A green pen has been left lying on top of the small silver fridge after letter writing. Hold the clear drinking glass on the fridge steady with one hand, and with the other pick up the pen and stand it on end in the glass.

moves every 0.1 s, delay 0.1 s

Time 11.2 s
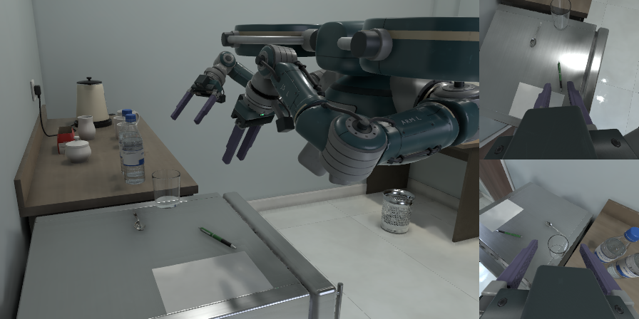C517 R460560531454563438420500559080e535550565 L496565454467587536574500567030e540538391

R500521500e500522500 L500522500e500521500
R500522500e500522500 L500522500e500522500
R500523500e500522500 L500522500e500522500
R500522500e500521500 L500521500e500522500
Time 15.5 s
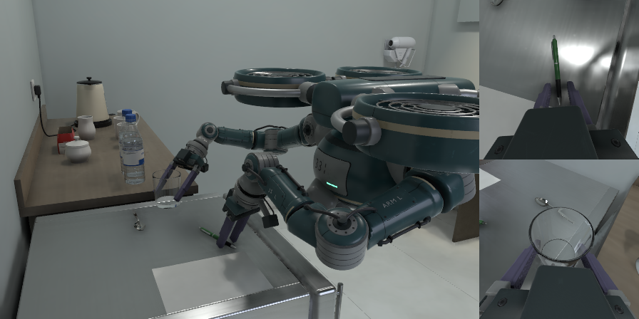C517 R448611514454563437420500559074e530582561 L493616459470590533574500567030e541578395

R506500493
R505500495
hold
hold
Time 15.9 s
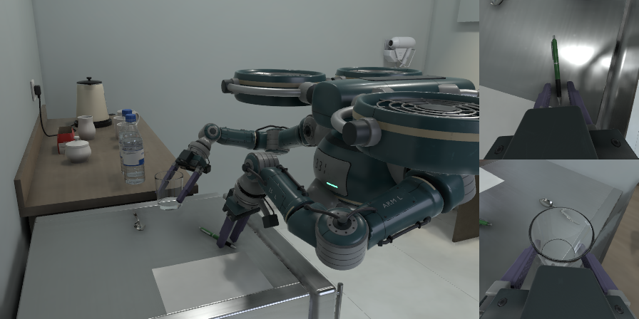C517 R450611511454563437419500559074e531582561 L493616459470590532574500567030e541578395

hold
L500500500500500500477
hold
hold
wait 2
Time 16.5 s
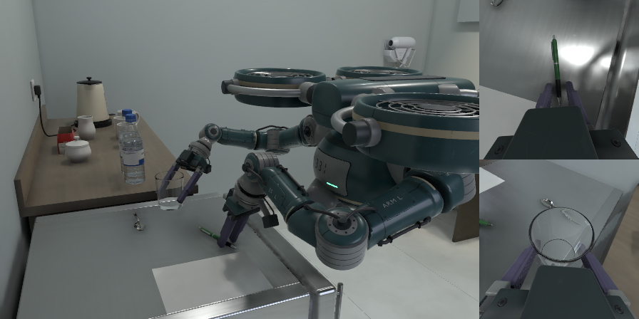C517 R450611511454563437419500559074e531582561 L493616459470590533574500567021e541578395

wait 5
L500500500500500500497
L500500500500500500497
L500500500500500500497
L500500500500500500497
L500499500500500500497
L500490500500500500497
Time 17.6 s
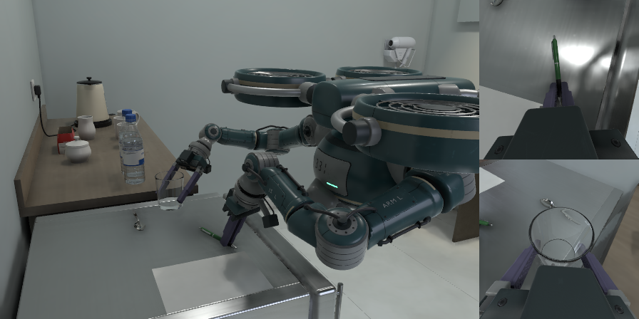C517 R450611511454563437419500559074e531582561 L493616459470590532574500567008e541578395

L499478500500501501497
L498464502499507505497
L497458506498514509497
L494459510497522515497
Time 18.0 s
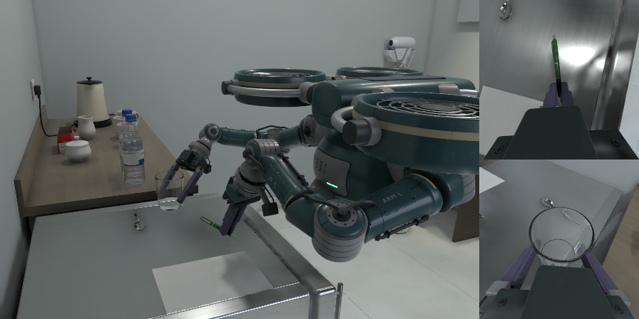C517 R450611511454563437419500559074e531582561 L492607459468589533577503564008e540575396

L492467514497526518497
L490474517496529521497
L489480518495528522497
L489485518494527523497
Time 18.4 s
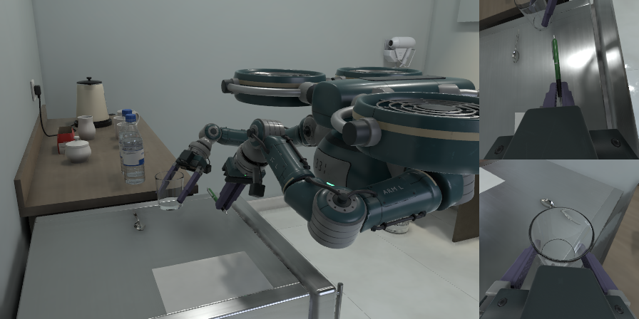C517 R450611511454563437419500559074e531582561 L489595465461582541590526534008e538569396

L489488517494526524497
L488490517493526525497
L488491518492525525497
L488489518491524526497
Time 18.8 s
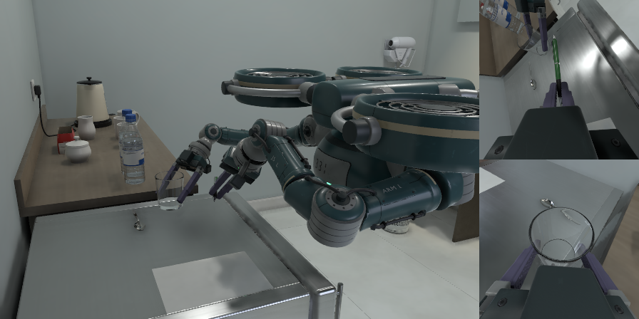C517 R450611511454563437419500559074e531582561 L485590471452572550583555499008e538568396

L488486518491523527497
L487482518491522527497
L487480518490521528497
L487479518489519528497
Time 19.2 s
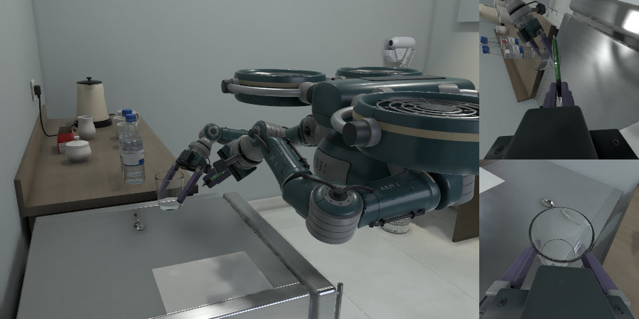C517 R450611511454563437419500559074e531582561 L480585478445561558555578470008e538568397

L487479518489518529497
L486479518488517530497
L486479518488517530497
L486479518487515530497
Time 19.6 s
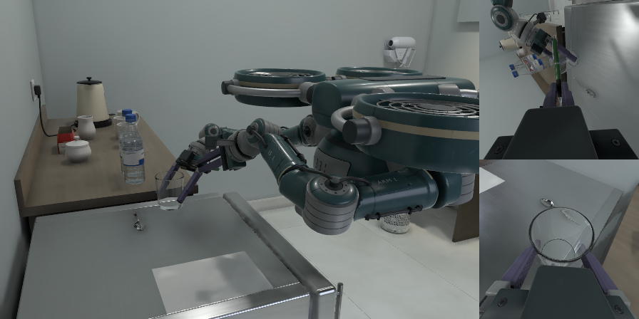C517 R450611511454563437419500559074e531582561 L475577485439548563513585449008e536565400

L486480518487514531497
L486481518486513531497
L485482518486512531497
L485484518486510532497
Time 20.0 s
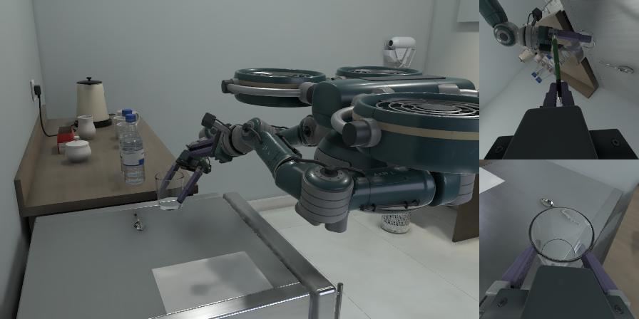C517 R450611511454563437419500559074e531582561 L470569492435534568470571436008e535561403

L485486518486509532497
L484489518485507532497
L484491518485506532497
L486495517486505530497
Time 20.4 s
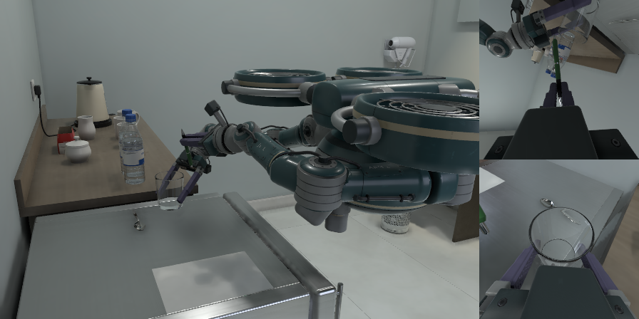C517 R450611511454563437419500559074e531582561 L464564500432519570439539431008e534559409

L488498515488504527497
L490500512490502522497
L492501509493501516497
L496500504496500509497
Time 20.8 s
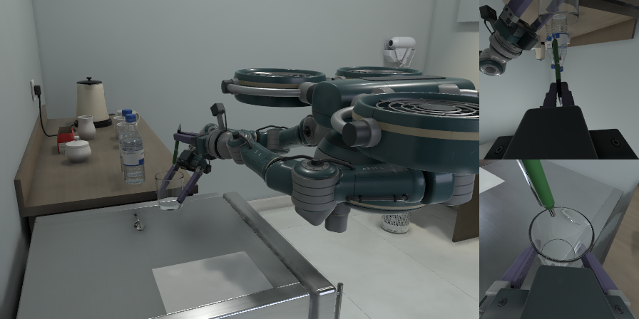C517 R450611511454563437419500559074e531582561 L459563505431506572428505430008e533563416

L498500501
hold
hold
hold
L499510503497501497500
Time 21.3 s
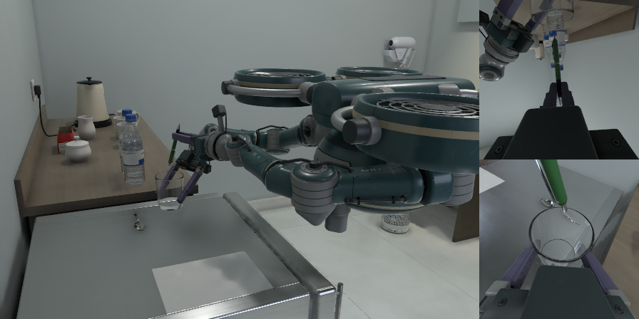C517 R450611511454563437419500559074e531582561 L459564506430504572428500430008e533565418

L497521506495501494500
L496533506493500493500
L496538504494500493497
L498538503495500494497
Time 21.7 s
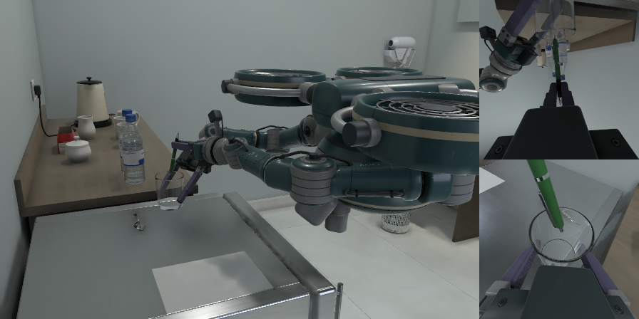C517 R450611511454563437419500559074e531582561 L458570507431512572428500431008e533562420

L498534502496500496497
L500527501497500497500
L500522500
L500517500499500499500
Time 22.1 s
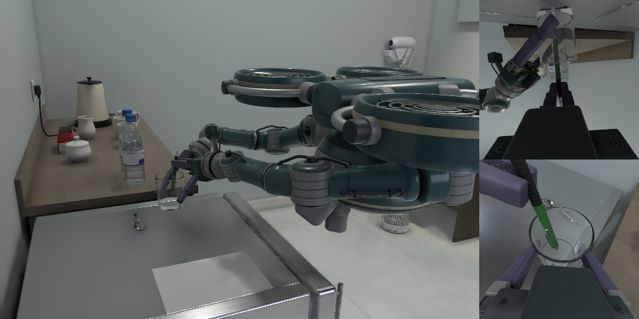C517 R450611511454563437419500559074e531582561 L457584508432520571428501431008e533565423

L500513500
L500508500
hold
hold
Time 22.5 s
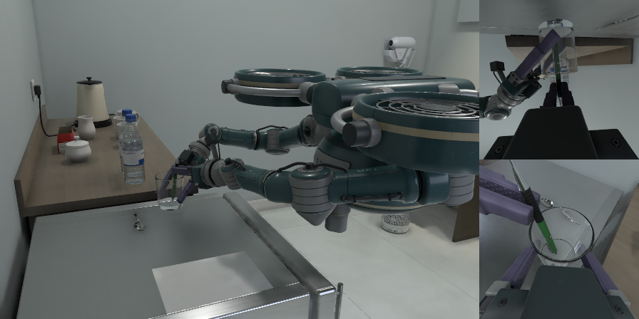C517 R450611511454563437419500559074e531582561 L457588508432521571428500431008e534568424

hold
hold
hold
L500500500500500500518
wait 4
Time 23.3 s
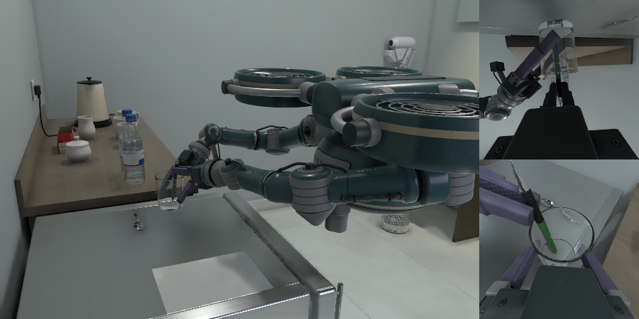C517 R450611511454563437419500559074e531582561 L457588508432521571428500431013e534568424

hold
R500500500500500500510 L503500498
L506499494
L512495488
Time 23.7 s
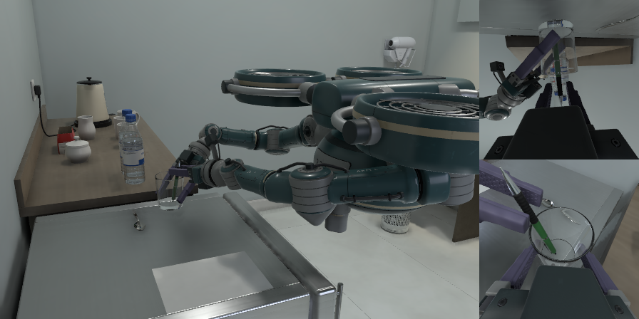C517 R450611511454563437419500559074e531582561 L457588508432521571428500431026e534568424

L517490481
L522484477
L525480474e505494459
R502497503 L525478475e506492463
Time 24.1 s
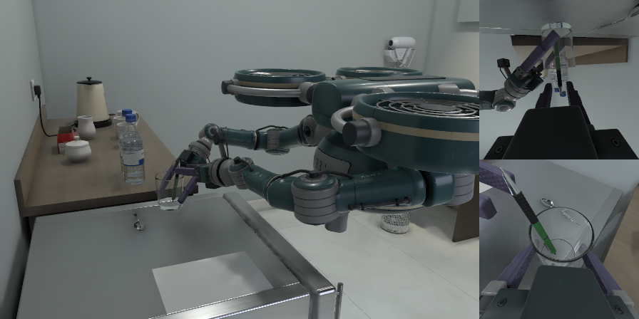C517 R450611511454563437419500559080e531582561 L463585502432521571428501431026e534568413

R506492508 L523478476
R512484517 L519480480
R518476525 L515484484
R523470531 L511488489
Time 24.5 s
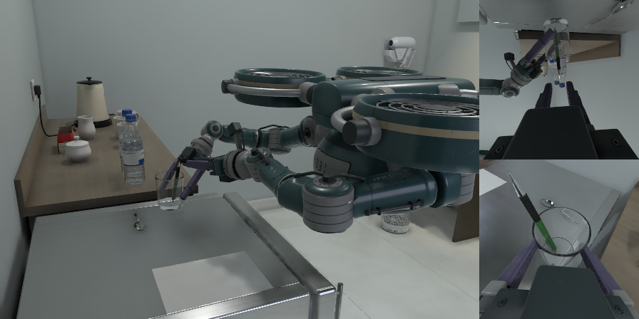C517 R452608514454562437419500559080e533582562 L472577493432521571428500431026e536565400

R525467534 L508491493
R524468532 L505494495
R519473527 L503496497
R514482519
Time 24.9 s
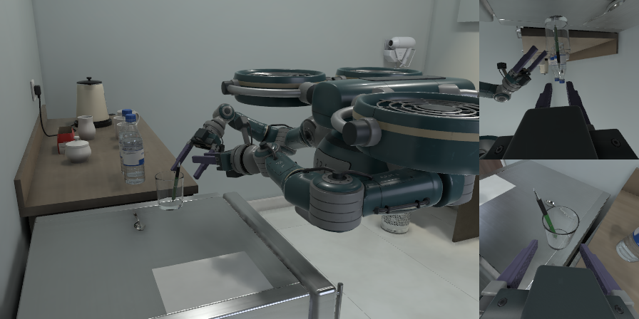C517 R461596526454562437419500559080e539582564 L475573489432521571428500431026e538562396

R507491510
hold
hold
hold
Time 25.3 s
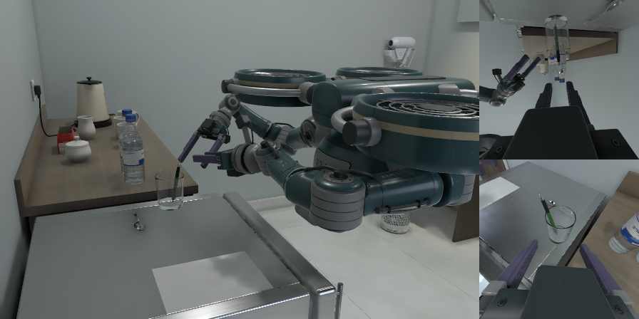C517 R464592531454563437419500559080e540582565 L476573489432521571428500431026e538561395

hold
hold
hold
hold
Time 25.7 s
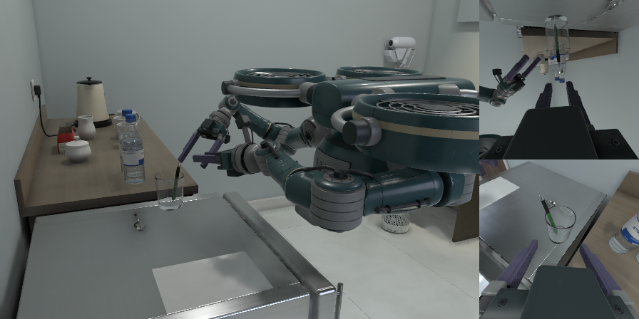C517 R464592531454563437419500559080e540582565 L476573489432521571428500431026e538561395

hold
hold
hold
hold
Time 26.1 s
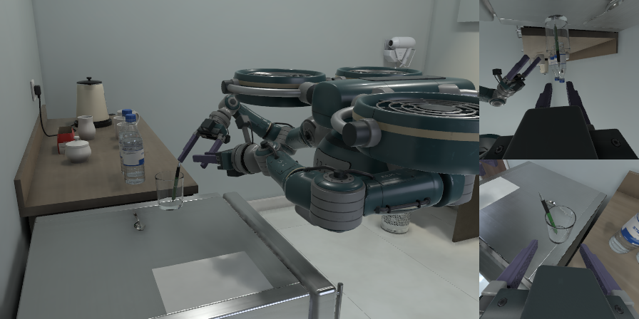C517 R464592531454563437419500559080e540582565 L476573489432521571428500431026e538561395

done
